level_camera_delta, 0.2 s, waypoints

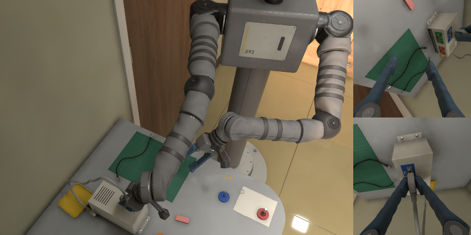R -154 1028 437, -39 90 21, -47 0 -89, 13. L 39 1037 582, -63 76 -17, -74 -65 -18, 72. Camera 1154, 1 79 61, 100 -1 0

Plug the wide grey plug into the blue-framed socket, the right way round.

R500505503499501499487 L500500500
